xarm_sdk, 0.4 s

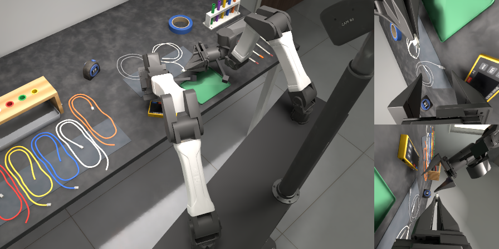R 501 -188 117, 56 82 -6, 3 6 100, 6. L 541 -106 89, 48 -46 -75, -60 45 -66, 70. Camera -68 637 1126, 33 -49 -81, -79 -61 6
right.set_servo_cartesian([500.5, -188.3, 116.7, 93.6, 0.5, 145.7])
right.set_gripper_position(62)
left.set_servo_cartesian([540.9, -106.2, 89.2, -138.8, -3.5, -129.9])
left.set_gripper_position(791)

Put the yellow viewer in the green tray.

right.set_servo_cartesian([500.5, -188.3, 116.7, 93.6, 0.5, 145.6])
right.set_gripper_position(0)
left.set_servo_cartesian([505.1, -81.4, 74.4, -153.6, 14.2, -128.1])
left.set_gripper_position(836)
